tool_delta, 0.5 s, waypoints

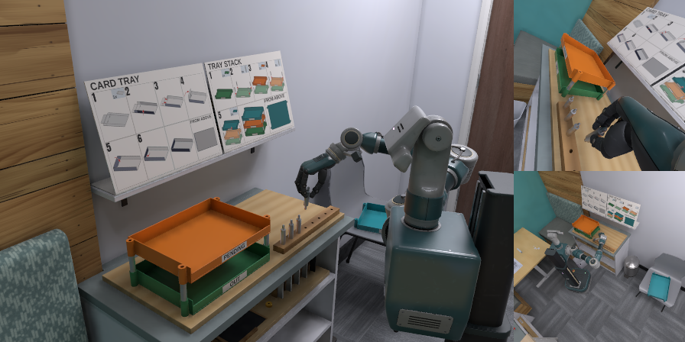R 166 601 1336, -20 98 -4, -96 -20 -21, 8, tips 15 34 124, 21 56 125, 4 58 125, -13 52 122, -27 54 110. Base. Camera 1566, 0 36 93, 100 0 0

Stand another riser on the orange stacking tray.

R530599463501497515492t500509497i500495499m500497499r500500500l500501500 B500500500
